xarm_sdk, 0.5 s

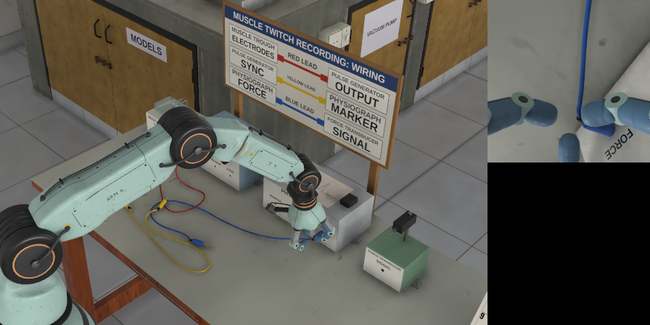R 650 -172 47, 21 1 -98, 98 3 21, 23, tips 0 -19 133, 17 10 132, -17 10 132. Base. Camera -454 -1027 1308, 57 57 -59, 71 -71 1
arm.set_servo_cartesian([649.8, -172.2, 47.3, 167.7, -0.1, 91.9])
arm.set_gripper_position(136)
arm.move_thumb(0.0, -18.9, 132.7)
arm.move_index(17.1, 10.0, 132.4)
arm.move_middle(-16.7, 9.9, 132.4)
base.move(0.0, 0.0, 0.0)

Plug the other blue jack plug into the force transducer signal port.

arm.set_servo_cartesian([572.1, -116.8, 89.4, 169.4, -0.3, 75.7])
arm.set_gripper_position(135)
arm.move_thumb(0.0, -18.9, 132.2)
arm.move_index(17.1, 10.1, 132.5)
arm.move_middle(-16.7, 10.0, 132.5)
base.move(0.1, 0.0, 0.0)
